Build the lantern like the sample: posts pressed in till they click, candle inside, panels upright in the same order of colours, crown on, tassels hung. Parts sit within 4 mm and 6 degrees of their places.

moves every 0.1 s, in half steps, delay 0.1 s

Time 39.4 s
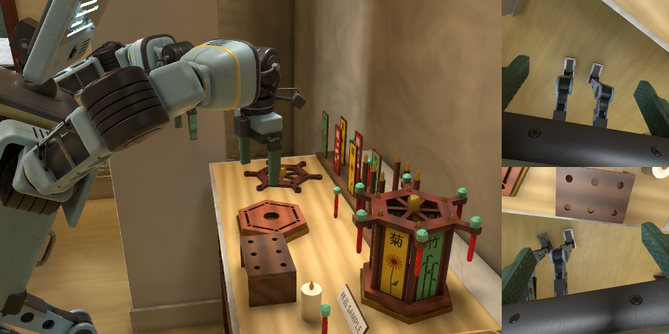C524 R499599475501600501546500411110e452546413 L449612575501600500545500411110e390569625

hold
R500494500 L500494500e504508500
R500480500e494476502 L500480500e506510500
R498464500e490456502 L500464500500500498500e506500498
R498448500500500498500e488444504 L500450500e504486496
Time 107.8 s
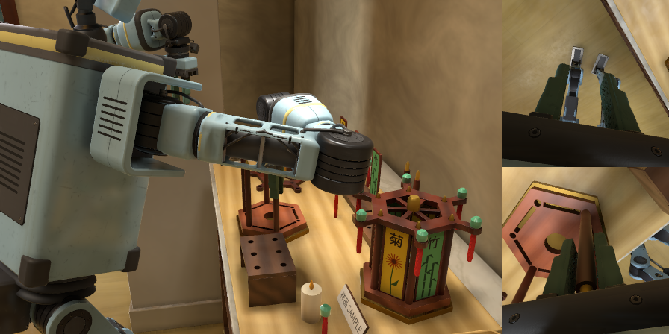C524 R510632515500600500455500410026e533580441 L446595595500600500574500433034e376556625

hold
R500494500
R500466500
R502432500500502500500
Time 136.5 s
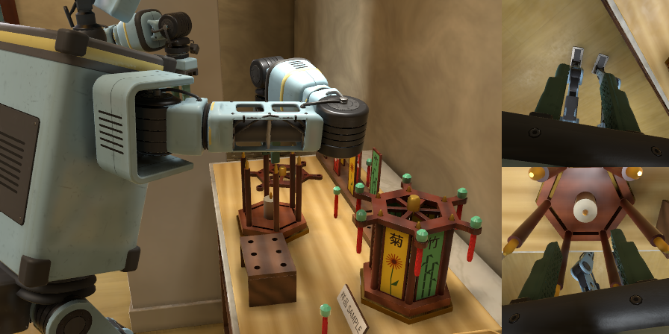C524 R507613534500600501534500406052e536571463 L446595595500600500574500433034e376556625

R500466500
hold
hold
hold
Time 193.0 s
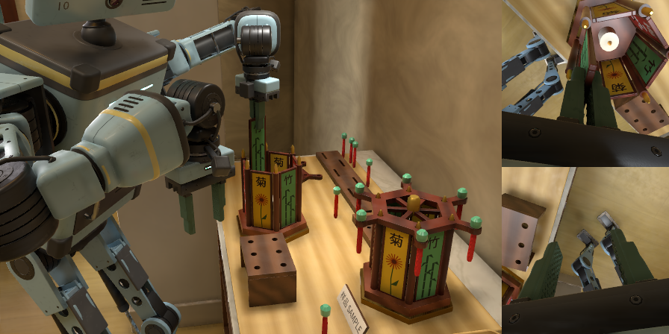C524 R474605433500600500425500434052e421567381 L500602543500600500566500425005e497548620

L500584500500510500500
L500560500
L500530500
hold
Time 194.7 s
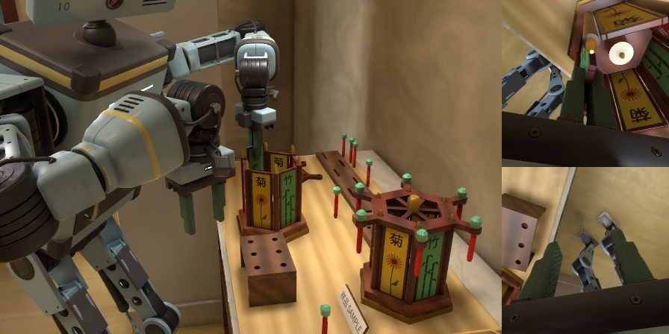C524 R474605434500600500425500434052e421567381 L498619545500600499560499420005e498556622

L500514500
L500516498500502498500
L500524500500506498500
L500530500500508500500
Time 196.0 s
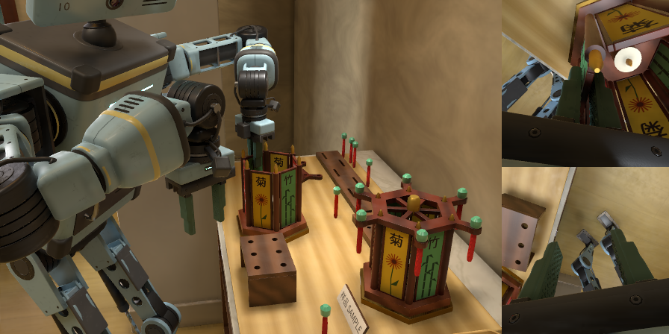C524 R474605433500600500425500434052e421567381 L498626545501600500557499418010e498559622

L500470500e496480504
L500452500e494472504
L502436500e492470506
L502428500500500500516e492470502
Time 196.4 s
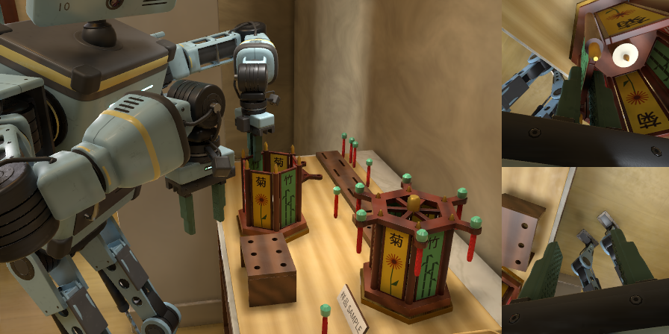C524 R474605433500600500425500434052e421567381 L498620545501600499557499418010e497556623

L500424500e492470502
L500442500e496478502
L500472500e496488500
hold
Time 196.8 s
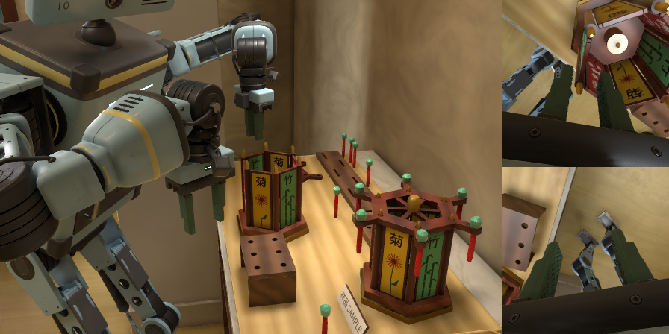C524 R474605433500600500425500434052e421567381 L498605545501600499557499418026e496550623

hold
hold
hold
hold
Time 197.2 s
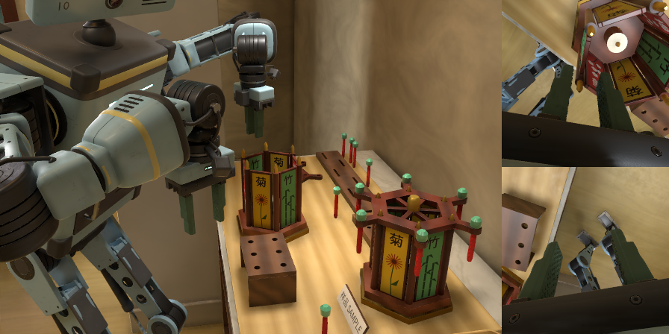C524 R474605433500600500425500434052e420567381 L498605545501600499557499418026e496550623

hold
hold
B501498500
B503493500
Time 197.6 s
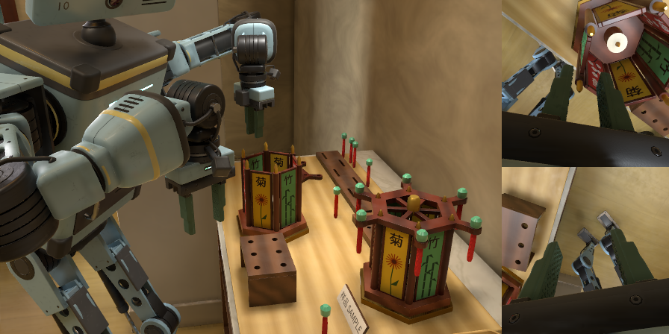C524 R474605433500600500425500434052e420567381 L498605545501600499557499418026e496550623

B507486499
B511479498
B514474497
B516470497
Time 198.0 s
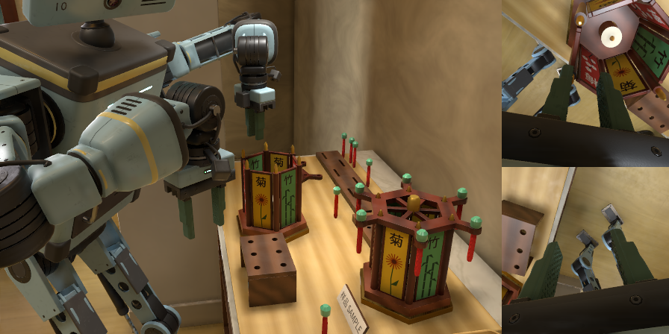C524 R475605428500600500425500434052e421567375 L498605540501600499557499418026e497550617

B518467497
B518466497
B517467497
B515470498
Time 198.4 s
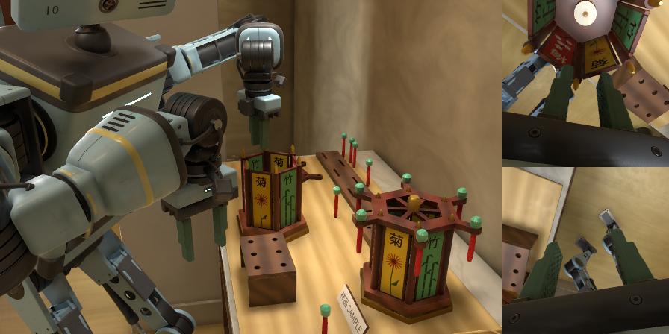C524 R476605411500600500424500435052e422567359 L501605523501600499556499417026e500550601

B513475498
B510481498
B507488499
B503494500
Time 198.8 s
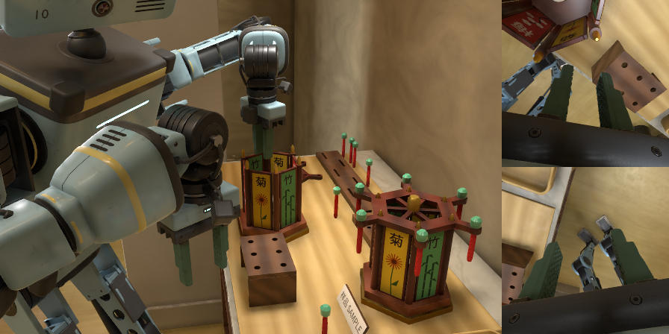C524 R477605398500600500424500435052e422567346 L502605509501600500555499417026e502550588

hold
hold
hold
hold
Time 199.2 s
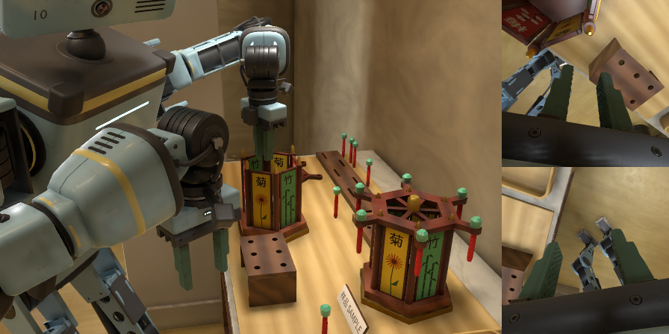C524 R477605397500600500424500435052e422567345 L502605508501600500555499417026e502550586

hold
L504490530
L509482562
L515482588
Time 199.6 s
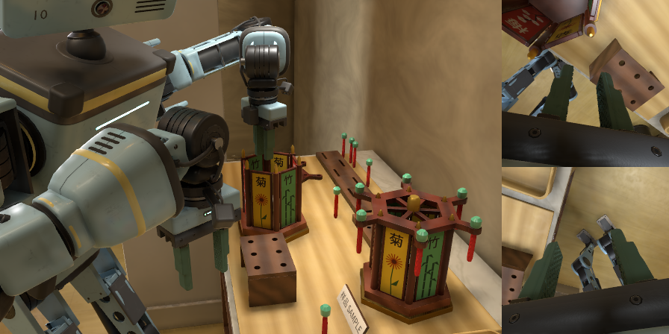C524 R477605396500600500424500435052e422567345 L503604510501600500555499417026e500550588

L517490602
L517494610
L517496610
L519496608
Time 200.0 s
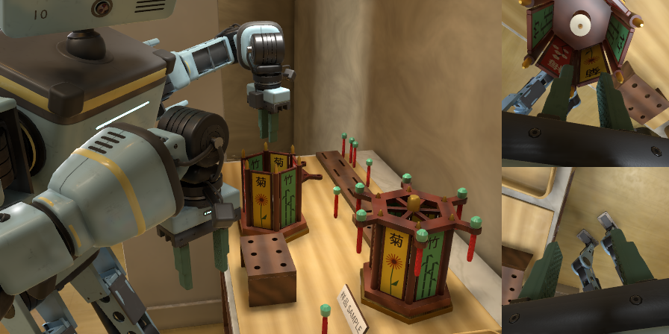C524 R477605397500600500424500435052e422567345 L507601531501600499555499417026e485558605

L519498608
L519500610
L519502610500500500520e428536529
L519506610e436536519
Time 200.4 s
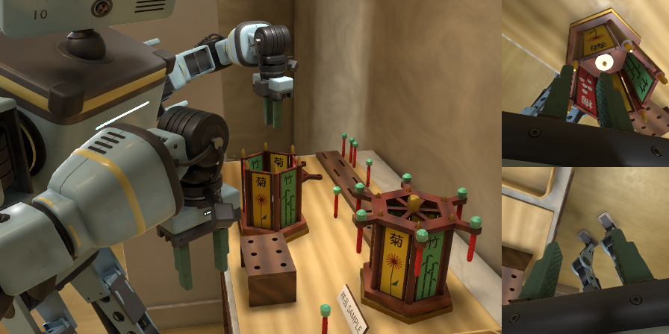C524 R477605397500600500424500435052e422567345 L511601554501600499555499417026e467566616

L519512608502500500500e444532513
L519520606e452526509
L519530604e452510511
L517544600e456506507
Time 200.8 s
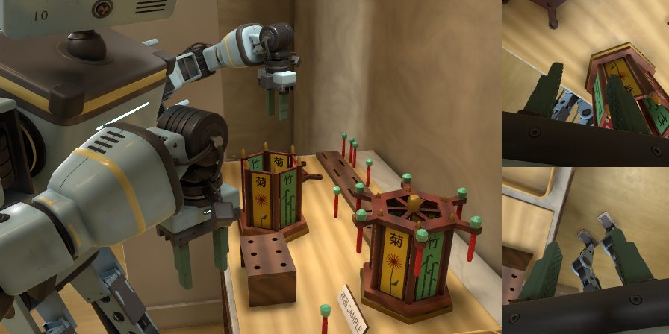C524 R477605397501600500424500435052e422567345 L515603578500600499555499417046e454573620

L517554594e462508506
L515568584e472508502
L513582572e478510500
L511594558
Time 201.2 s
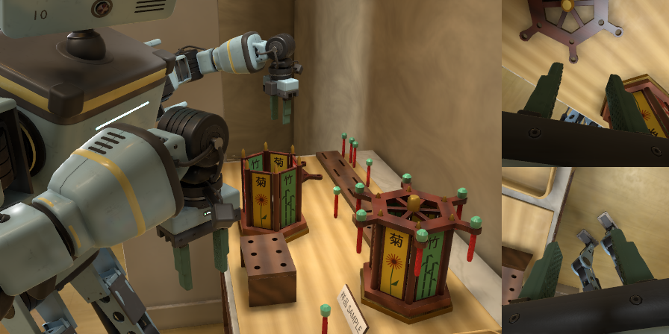C524 R477605397500600500424500435052e422567345 L519615598500600499555500417046e446575621

L507600544
L504604530
Re500498500 L504602518e508504498
L502582508e512504498
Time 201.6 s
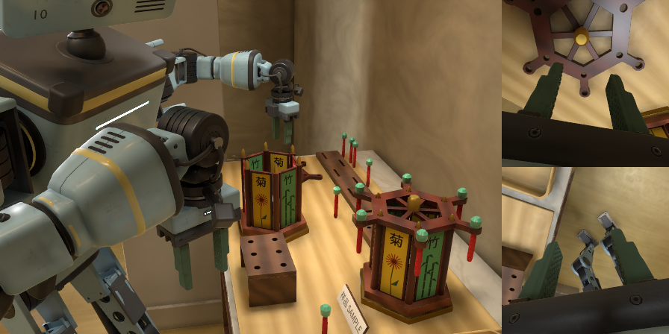C524 R477605397500600500424500435052e422567345 L520636608500600500555500417046e444575621

L502558502e510502498
L500530500
hold
hold
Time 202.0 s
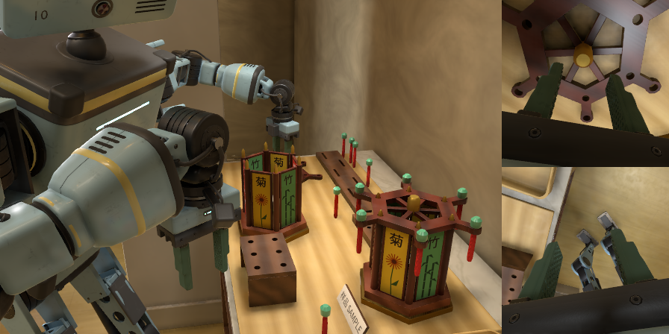C524 R477605397500600500424500435052e422567345 L521649609500600500555500417046e446576621

hold
L502526504
L502550508
L502558508
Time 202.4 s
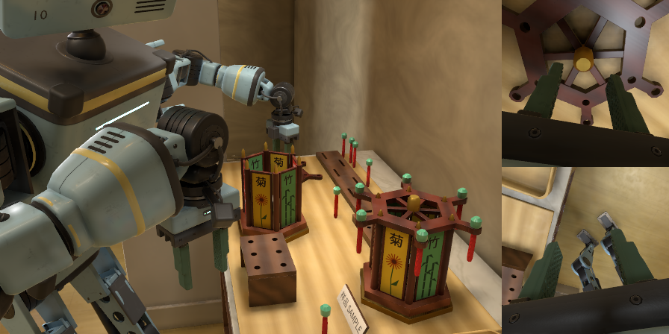C524 R477605396500600500424500435052e422567345 L521653610500600500555500417046e447576621

L502552504
L500532502
L500510500
hold
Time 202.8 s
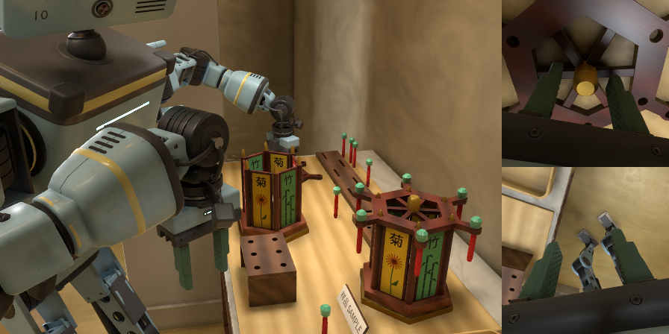C524 R477605397500600500424500435052e422567345 L521662611500600500555500417046e451575621

L500500500500500500460
L500500500500500500460
L500500500500500500460
L500500500500500500468
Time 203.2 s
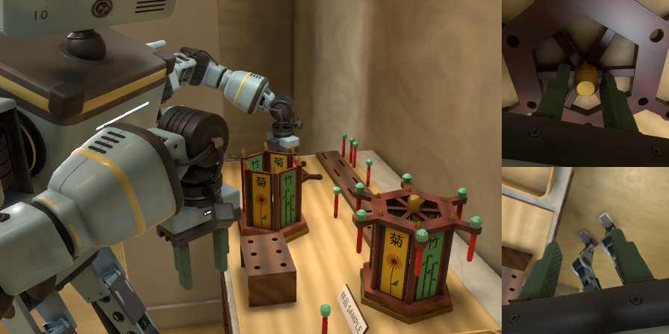C524 R477605397500600500424500435052e422567345 L521662610500600500555500417025e451575621

hold
hold
L500494500
L500466498
L500432496500502500500
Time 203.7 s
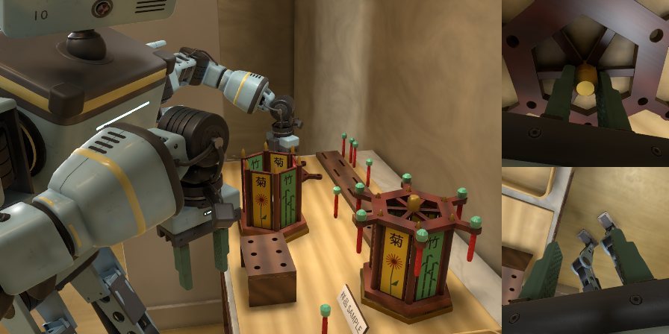C524 R477605397500600500424500435052e422567345 L521660611500600500555500417023e451575621

L500404494500506500500e472504504
L500392492500506500500e476506504
L500390486500506500500e486502504
L498394480500506502500e494500502
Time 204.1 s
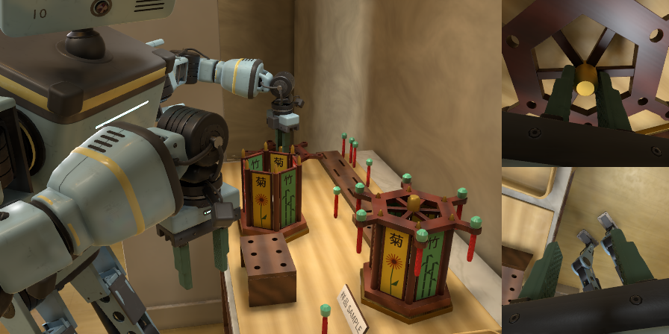C524 R477605397500600500424500435052e422567345 L521640609500600500552500415023e445575621

L496394472500506502500e502498502
L496394462500506500500e510496502
L495402450500506500500
L493410438500506500500
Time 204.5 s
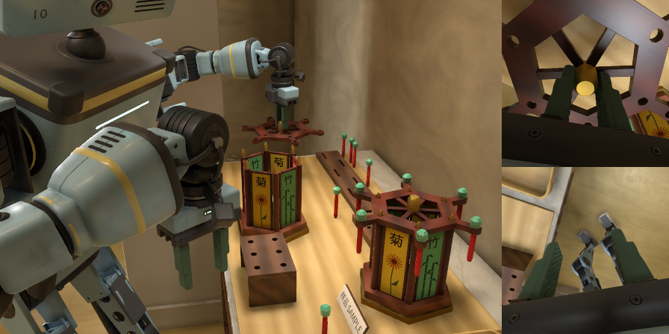C524 R477605397500600500424500435052e422567345 L520618603500600500548500413023e445575621

L491422424500506500500
L487438412500506502500
L485456400500506502500
L485474394498506500500
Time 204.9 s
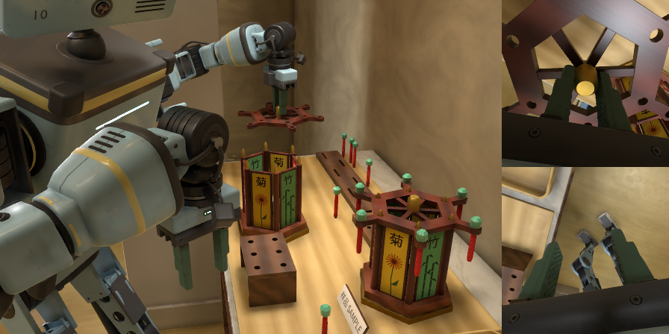C524 R477605397500600500424500435052e422567345 L517602586500600501545501411023e451572621

L483488390498506500500
L483498390498506500500
L483504390500506502500
L483504390500506502500
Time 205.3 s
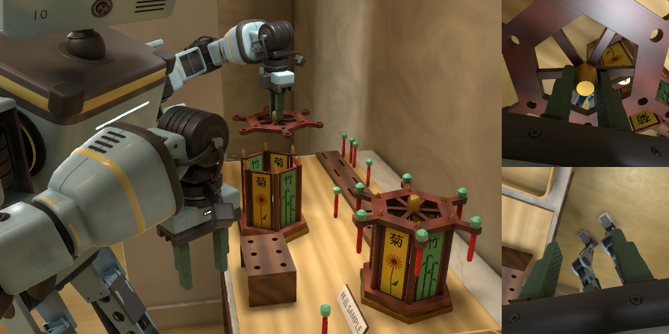C524 R477605397500600500424500435052e422567345 L513600563500600501541500409023e461568618

L483508392498506500500
L483512400498506500500
L489520426
L495524456
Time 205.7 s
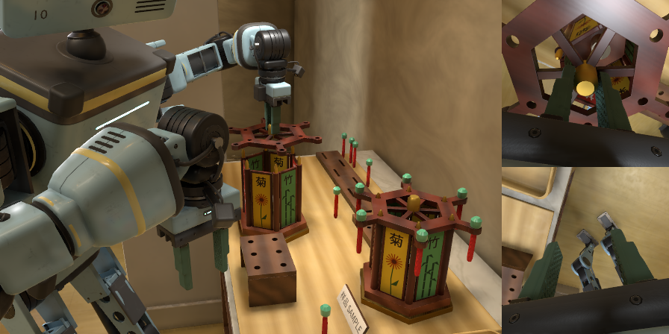C524 R477605397500600500424500435052e422567345 L509602541500600501537501407023e476563611

L496516482498502500500
hold
L500498500500500500500
hold
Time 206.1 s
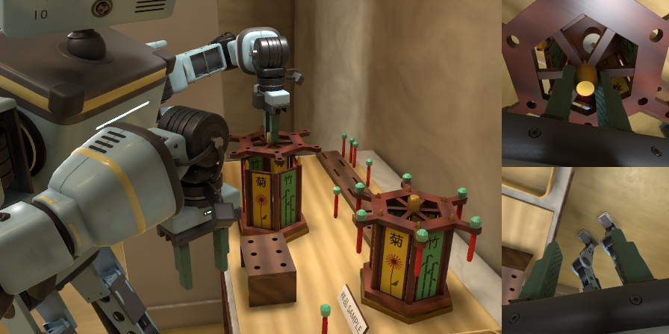C524 R477605397500600500424500435052e422567345 L508605538500600500536500407023e481563609

hold
L496500480
L492502464
L494504470e522488486
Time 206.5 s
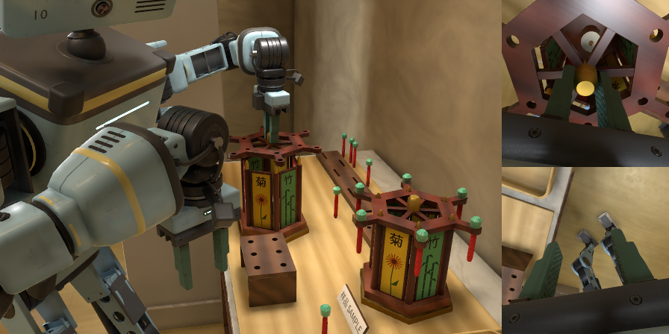C524 R477605397500600500424500435052e422567345 L508605535500600500536500407023e482563608

L498504488
L500506500
L500510502
L500512500
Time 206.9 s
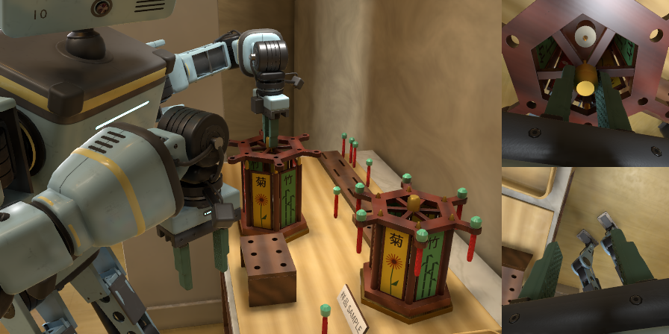C524 R477605397500600500424500435052e422567345 L508607532500600500536500407023e485561606

L500514500
L500520500
L498522500
L500522500
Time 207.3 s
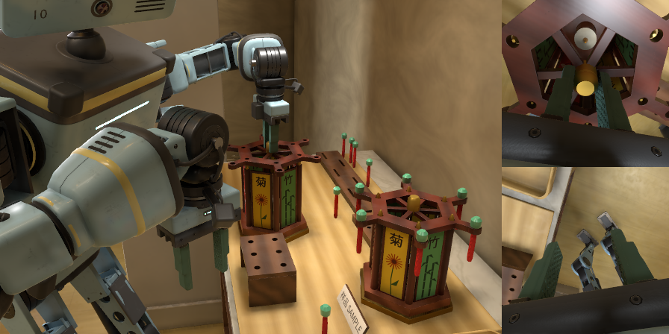C524 R477605397500600500424500435052e422567345 L508611532500600500536500407023e485562606

L500520500
L500512500
hold
hold
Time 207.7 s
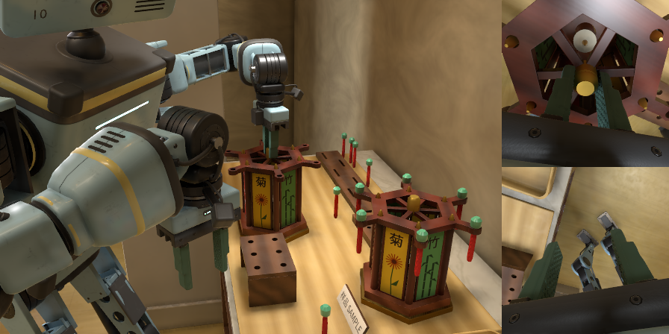C524 R477605397500600500424500435052e422567345 L508614532500600500536500407023e484563606

L500504502500500500517
hold
hold
hold
L500496500
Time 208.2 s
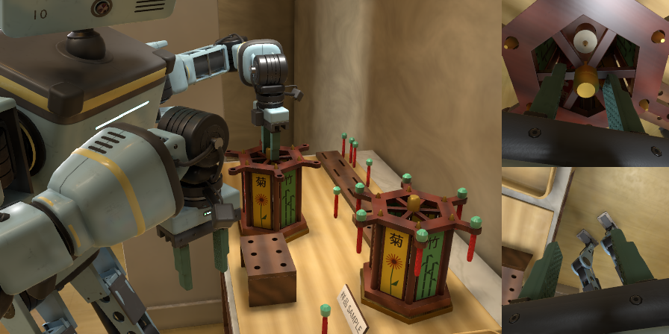C524 R477605397500600500424500435052e422567345 L508614532500600500536500407040e484564606

L500472498
L504448500
L526448504502490500500
L552462511502478500500
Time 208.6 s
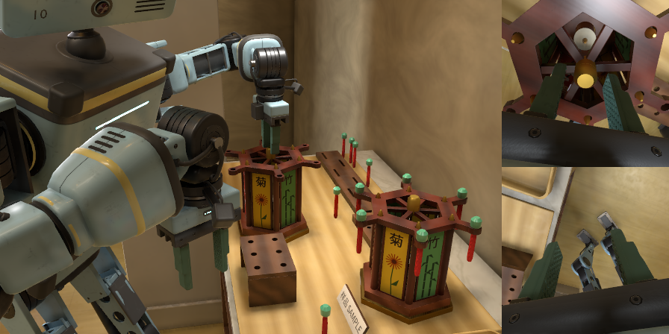C524 R477605397500600500424500435052e422567345 L508609532500600500536500407040e484562606

L580478515500468500500
L600490519500464500497
L606500521500462500500
L606510523500462500500e528492474
